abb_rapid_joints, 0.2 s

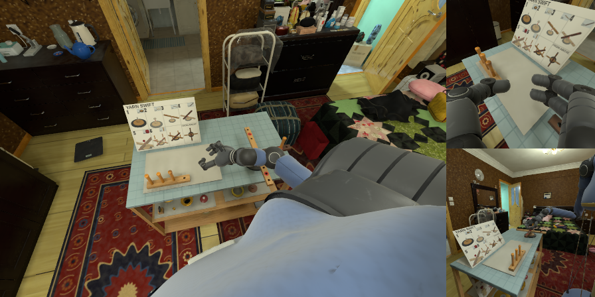R joints -22 32 5 132 -38 -35 135, 587 -264 212, 75 36 -55, 43 -90 -2, 36, tips 0 -30 159, 15 28 160, -15 28 160. Torso joints 873. Base. Head -34 52. Camera 113 -49 941, 50 -34 -79, -56 -83 0
MoveAbsJ [-22.4,32.2,5.1,131.7,-37.9,-34.8,134.9], vmax, fine, tool0;
g_MoveTo 35.8;
Set_thumb [0.0,-29.9,158.7];
Set_index [15.2,28.5,160.5];
Set_middle [-15.2,28.3,160.2];
Set_torso [872.7];
Set_base [0.0,0.0,0.0];
Set_head [-34.3,52.5];

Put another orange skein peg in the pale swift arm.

MoveAbsJ [-17.6,30.2,-1.2,130.0,-37.5,-36.1,131.9], vmax, fine, tool0;
Set_index [15.2,28.1,160.6];
Set_middle [-15.2,28.8,160.1];
Set_base [-0.1,-0.1,0.0];
